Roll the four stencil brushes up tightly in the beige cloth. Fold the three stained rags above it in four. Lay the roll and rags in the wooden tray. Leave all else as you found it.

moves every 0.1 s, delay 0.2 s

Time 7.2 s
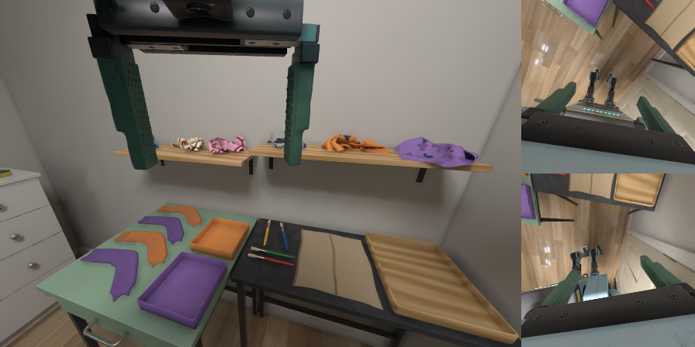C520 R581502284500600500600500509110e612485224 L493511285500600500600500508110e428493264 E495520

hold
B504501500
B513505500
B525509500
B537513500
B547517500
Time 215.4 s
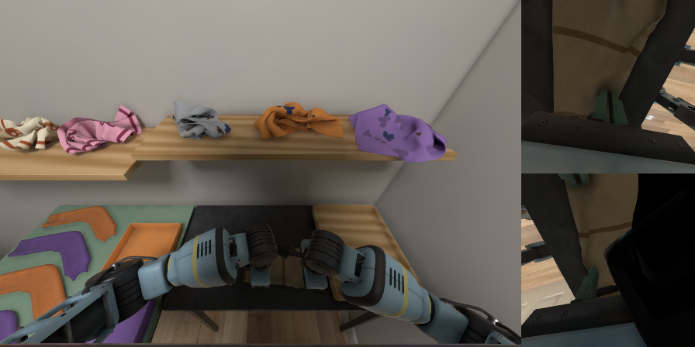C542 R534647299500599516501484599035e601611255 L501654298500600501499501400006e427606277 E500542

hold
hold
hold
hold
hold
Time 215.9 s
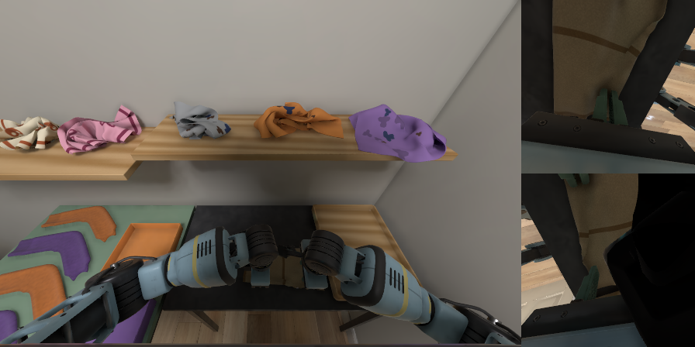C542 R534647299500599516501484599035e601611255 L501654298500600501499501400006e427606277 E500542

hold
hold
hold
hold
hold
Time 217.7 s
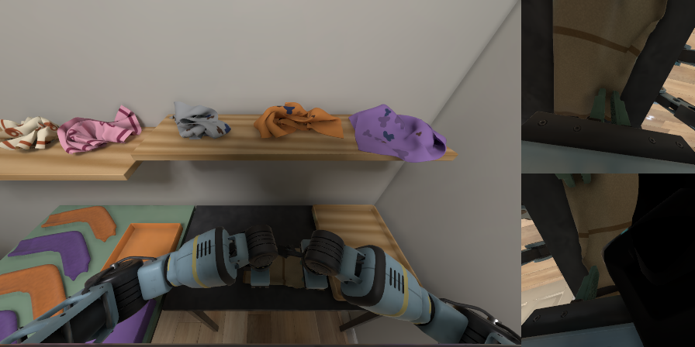C542 R534647299500599516501484599035e601611255 L501654298500600501499501400022e426606277 E500542

hold
hold
hold
L499503496500500500518
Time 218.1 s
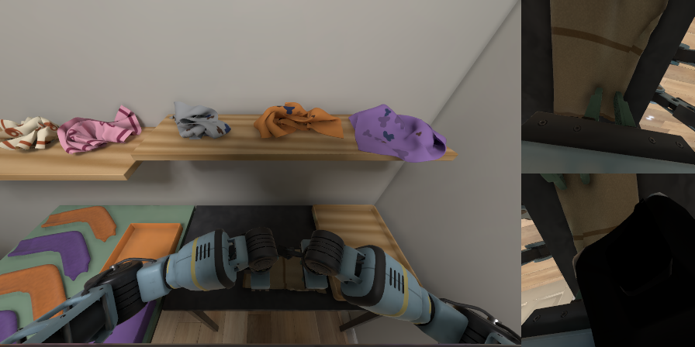C542 R534647299500599516501484599035e601611255 L501654296500600501499501400022e426607277 E500542

L499503492
L499502491
hold
L499503498
hold
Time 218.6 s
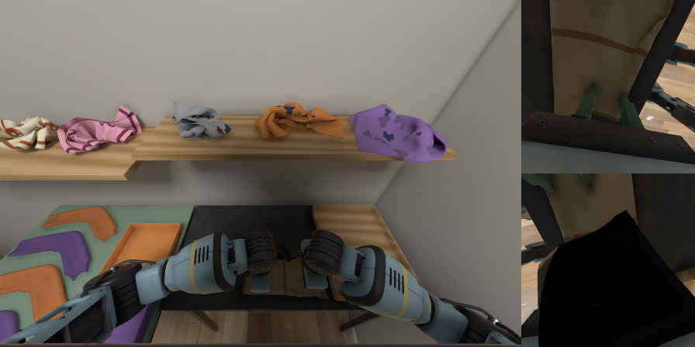C542 R534647299500599516501484599035e601611255 L501654294500600501499501400040e426607276 E500542

hold
L499498500502500501500
L499493500504500501500
L500489501505500500500
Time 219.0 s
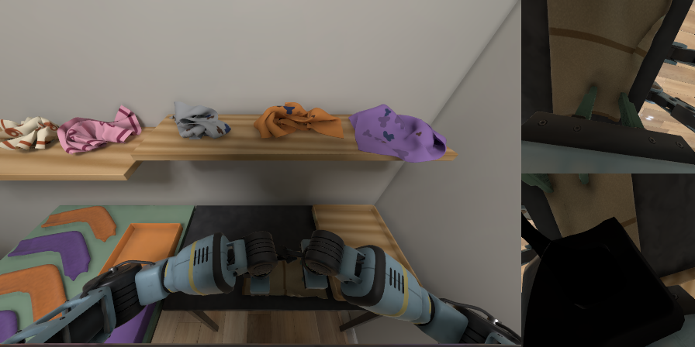C542 R534647299500599516501484599035e601611255 L501654294501600501499501400040e426608276 E500542

L500488501505500500500
L500493501
L500498500
hold
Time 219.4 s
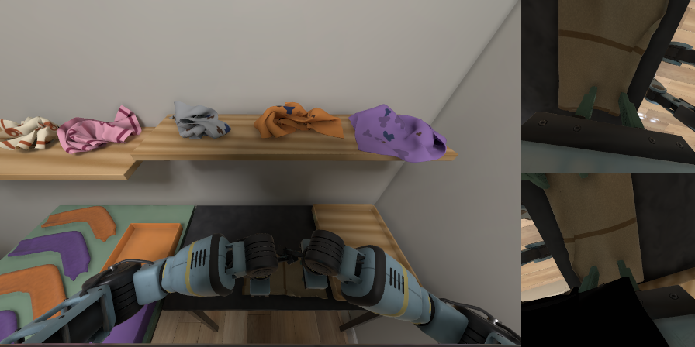C542 R534647299500599516501484599035e601611255 L501650294500600508499508400040e425607276 E500542

hold
hold
hold
hold
hold
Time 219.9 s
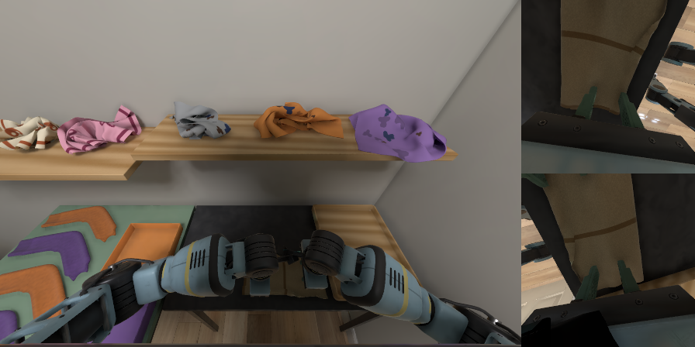C542 R534647299500599516501484599035e601611255 L501649294500600508499508400040e425607277 E500542

hold
Re496504496
Re489512487
Re482518480
Re479520478
Re477519478
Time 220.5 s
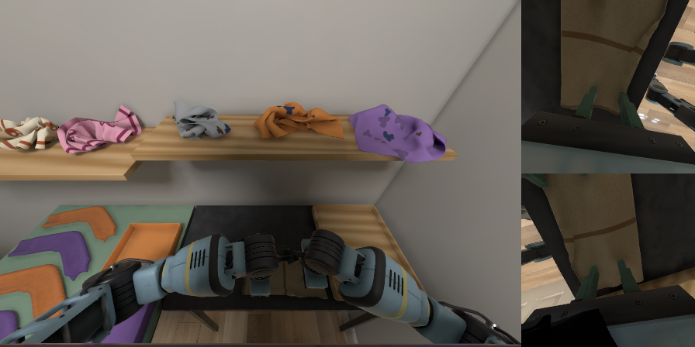C542 R534647299500599516501484599035e599614253 L501649294500600508499508400040e425607277 E500542

R500501500501500499500e475517478
Re477513481
hold
hold
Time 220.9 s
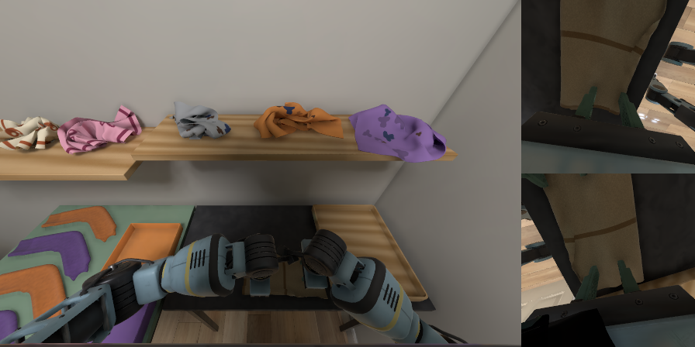C542 R534647299500599517501483599035e589622243 L501649294500600508499508400040e425607277 E500542

R501500500
hold
hold
R500496500502500500540 L501496502504500500540
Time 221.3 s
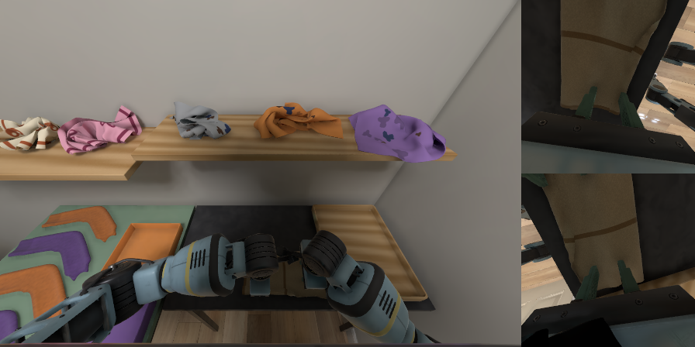C542 R534648299500599517501483599035e586623241 L501649294500600508499508400040e425607277 E500542

R500492500505500500540 L501491504508500500540
R501488499509500500540 L502485506511500500540
R501484498511500500540 L502482507514500500540
R501482499512500500540 L502480507516500500537
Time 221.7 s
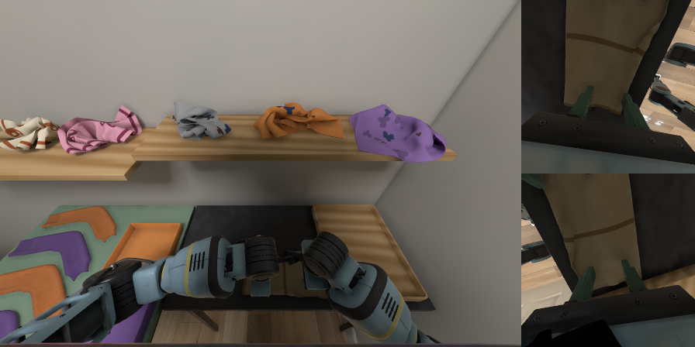C542 R534646299500598521501479598055e587623240 L501647295500599514499514401058e425606277 E500542

R501483500512500500526 L502481508517500500500
R500486502513500500500 L502484508516500501500
R500489504514500500500 L501487508516500501500
R501492506515500500500 L500491507516500500500
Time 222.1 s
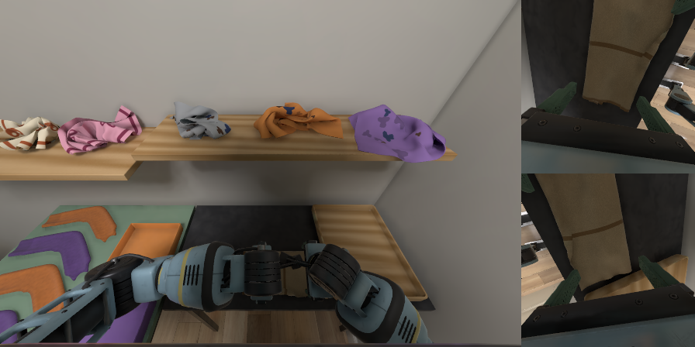C542 R535639299500593537501463593109e591623238 L502639298500593536499536407110e426604279 E500542

R500494506516500499500 L500493507516500500500
R500494507516500499500 L500494508516500500500
R500494507516500500500 L500494508516500500500
R500494507516500500500 L500494507516500500500
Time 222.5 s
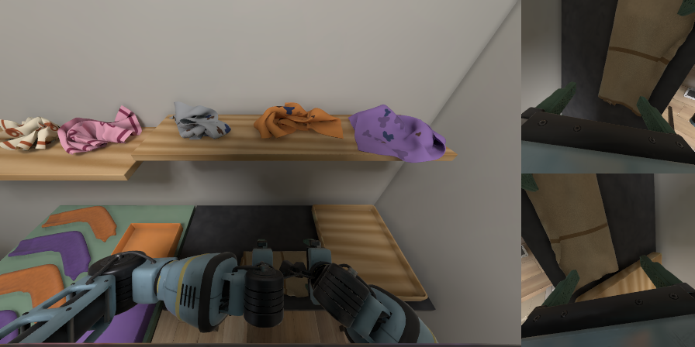C542 R535635301501582557501443582109e595622234 L502635301500582558500558418110e426603281 E500542

R500494507516499500500 L501494506516500500500e503496505
R500495508516499500500 L500495507516500500500
R501496508516500500500 L500496508516500500500
R500498508516500500500 L500498509516500501500
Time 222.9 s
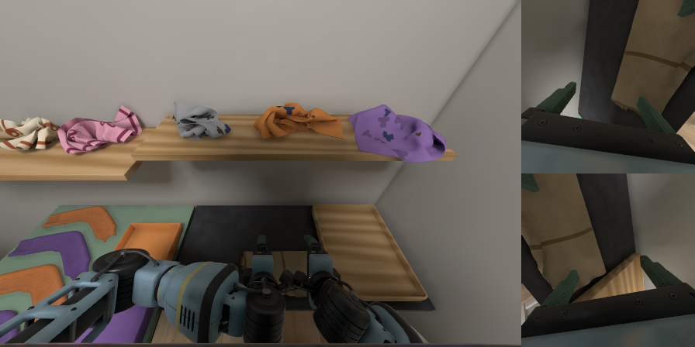C542 R535632304501566575501425566109e599621229 L503632304500565576500576435110e427602282 E500542

R500500509516500500500 L500499509516501501500
R500501509516500500500 L500500509516501500500
R500500509516500500500 L500500509516500500500e502504496
R500500508516500500500 L500500509516500500500e501509491
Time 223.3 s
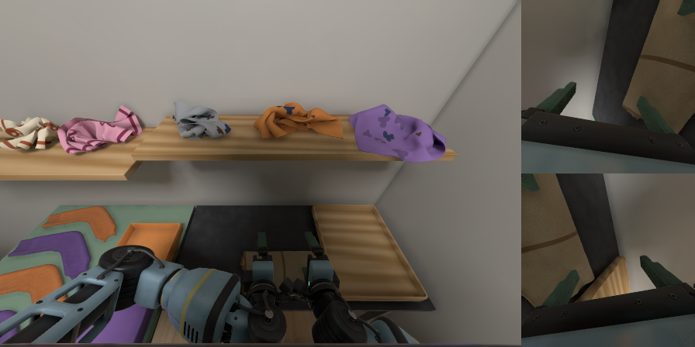C542 R535631308501546589501411546109e602620224 L503631308500545589500589455110e429601283 E500542

R500501508516499500500 L500501508515500500500e499512489
R500501507513499500500 L499501506512500500500e499510491
R500500505509500500500 L500500504509500500500e499507493
L500500502505500500500
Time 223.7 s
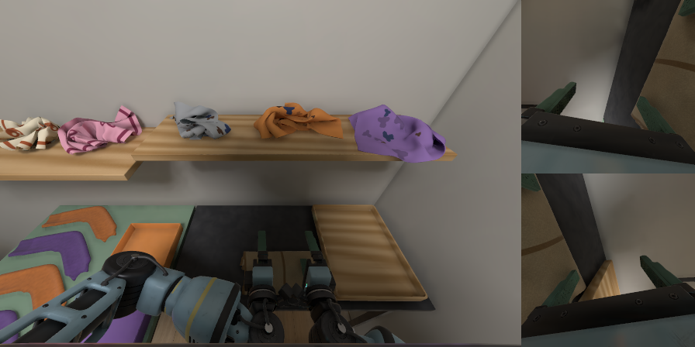C542 R535631312501523597501403523109e603620221 L503631312500522597500597478110e429604280 E500542

R500500500501500500500
L500500500
hold
hold
